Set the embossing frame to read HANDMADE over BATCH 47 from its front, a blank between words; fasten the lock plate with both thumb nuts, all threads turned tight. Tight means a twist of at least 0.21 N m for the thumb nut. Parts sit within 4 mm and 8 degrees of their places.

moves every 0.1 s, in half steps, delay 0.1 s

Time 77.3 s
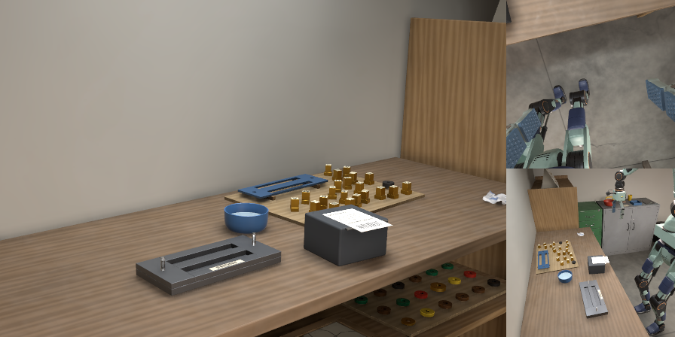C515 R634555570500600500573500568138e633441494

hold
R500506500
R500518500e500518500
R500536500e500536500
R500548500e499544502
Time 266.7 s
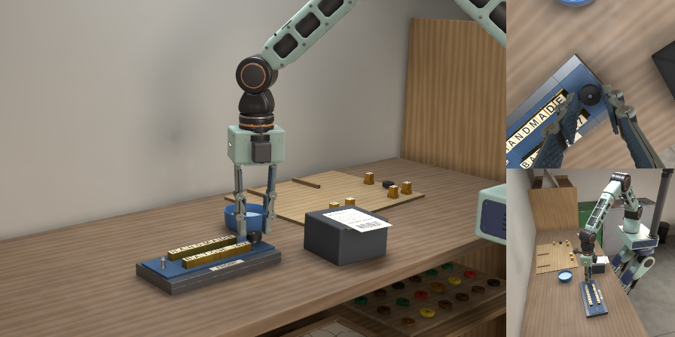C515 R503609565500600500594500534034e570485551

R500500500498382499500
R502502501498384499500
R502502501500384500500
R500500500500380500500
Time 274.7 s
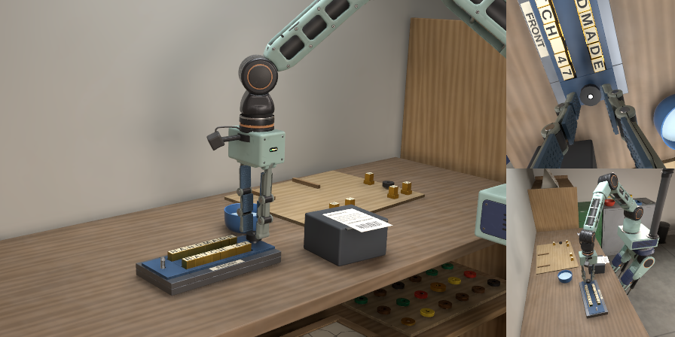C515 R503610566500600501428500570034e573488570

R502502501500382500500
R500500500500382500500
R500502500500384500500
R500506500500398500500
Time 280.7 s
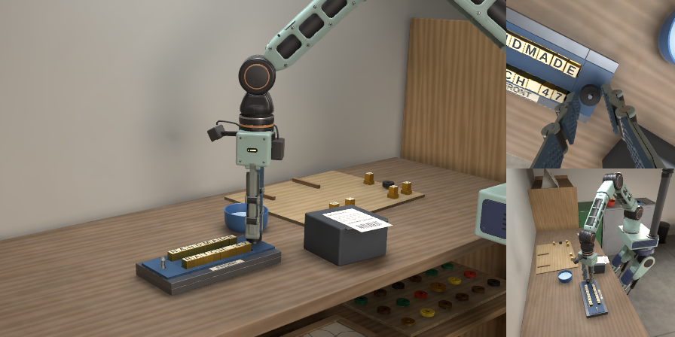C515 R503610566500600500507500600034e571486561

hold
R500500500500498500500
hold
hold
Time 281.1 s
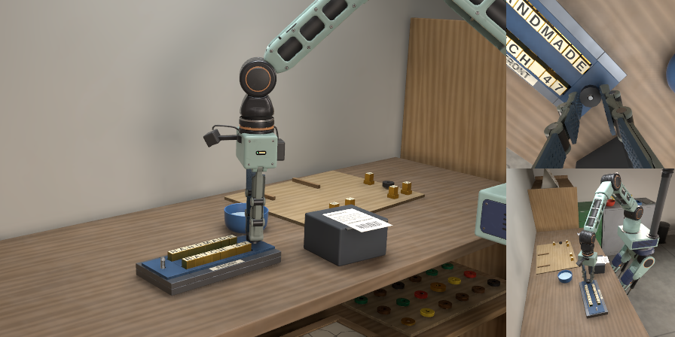C515 R503611566500600500483500599028e571486564

R500500500500502500500
R500500500500526500500
R500500500500558500500
R500500500500582500500
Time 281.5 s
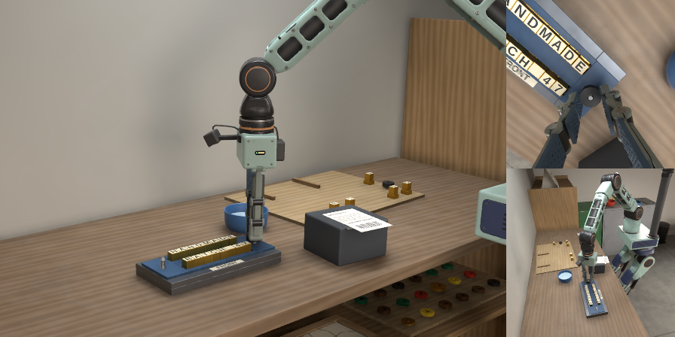C515 R503611566500600500491500600028e571486563

R500500500500594500500
R500500500500602500500
R500500500500604500500
R500500500502604501500
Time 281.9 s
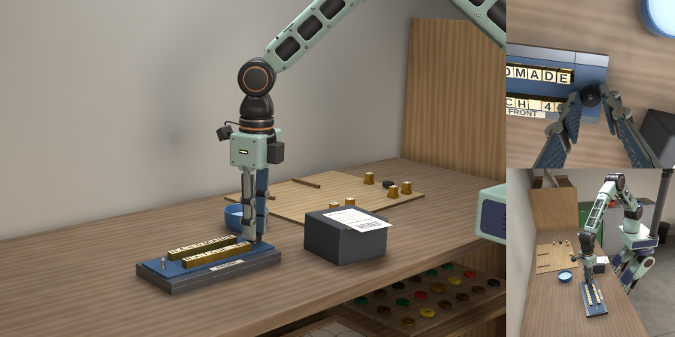C515 R503611566500600500555500583028e570486557

R500500500502604501500
R500500500500594500500
R500500500500582500500
R500500500502570501500
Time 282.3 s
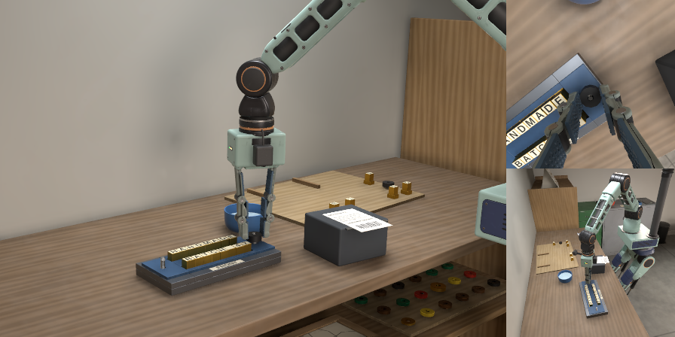C515 R503611566500600500598500522028e569486549

R500500500502560501500
R500500500500550500500
R500500500500544500500
R500500500500536500500
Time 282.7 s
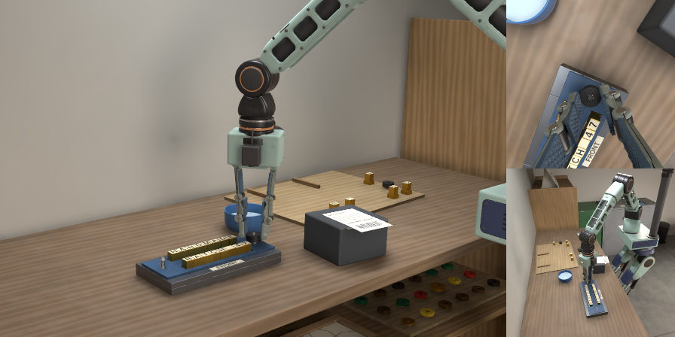C515 R503611565500600500597500476028e568486545

R500500500500528500500
R500500500500518500500
hold
hold
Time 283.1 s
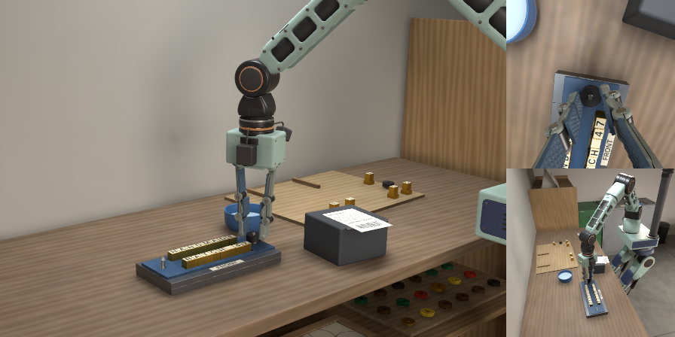C515 R503611565500600500590500457028e568486543

R500500500500502500510
R500500500500502500506
hold
hold
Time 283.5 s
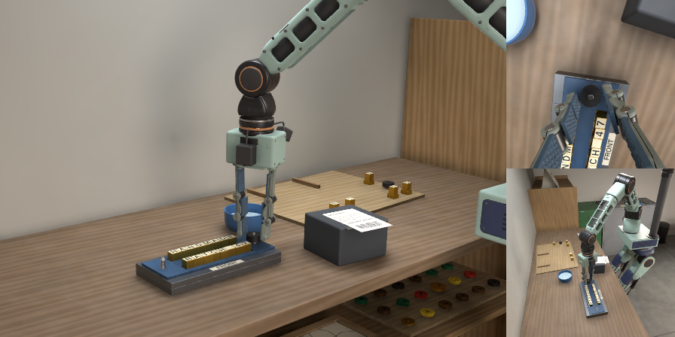C515 R503611566500600500590500456037e568486543

R500498500
R500486500
R501472503500500500508
R505472507500498500500
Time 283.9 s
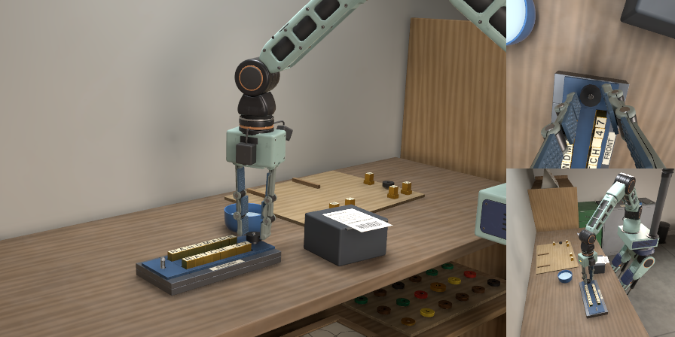C515 R503610565500600500590500455034e568486543

R510480514500494500500
R521476529501486498500
R531466543501480498500
R546472563500472500500
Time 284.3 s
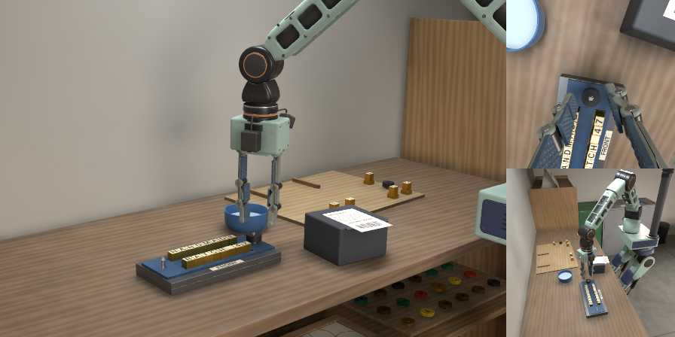C515 R505605568500600500591500459042e572482544

R560488579500464500500
R568500594500460500500
R573504601500456500500
R580506610499452497500
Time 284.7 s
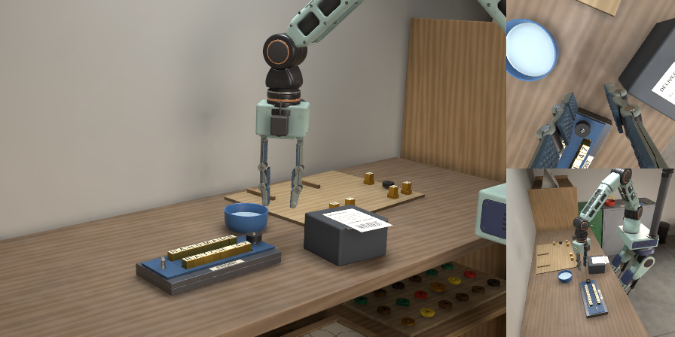C515 R518601585500600500599500485042e579476554

R580506607499452497500
R580504610500450500500
R580502607500452500500
R582500611501452498500
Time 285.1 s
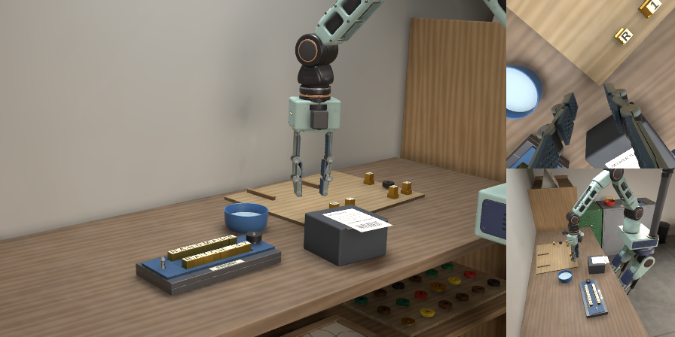C515 R535602609500600500598500521042e587474568

R580500610501450498500
R580500607500450500500
R580500610500452500500
R579500609500452500500
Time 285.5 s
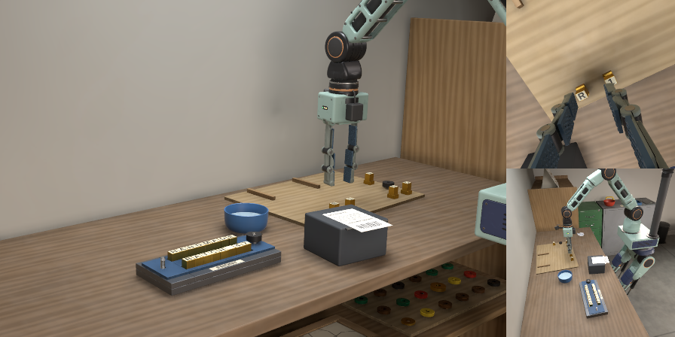C515 R550602629500600500586500551042e596475582

R580500607501452498500
R578504606503452499500
R578510606502452501500
R575516602500454500500
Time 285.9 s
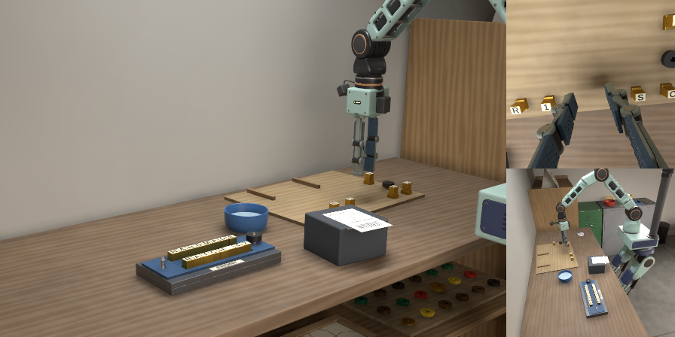C515 R570602656500600500559500581042e606480596

R566518591500460500500
R556520574503466499500
R545522557503472499500
R531524541502482501500
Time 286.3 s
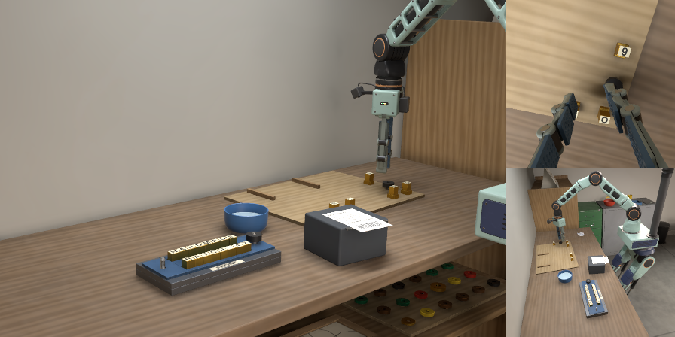C515 R585606676500600499531501595042e614489608

R517526527502490501500
R507518513503494499500
R503508504
hold
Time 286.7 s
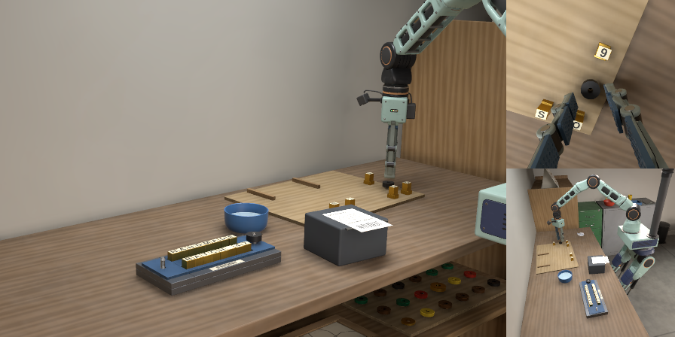C515 R590610682500600500521500598042e617495613

hold
R496510498500476500500
R495520497500456500500
R498526499500468500500
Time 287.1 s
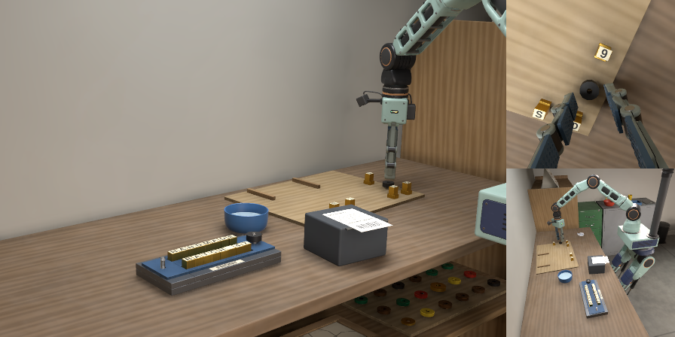C515 R589611682500600501514499599042e617495613

R498526499500488500477
R500516500
R500506500
hold
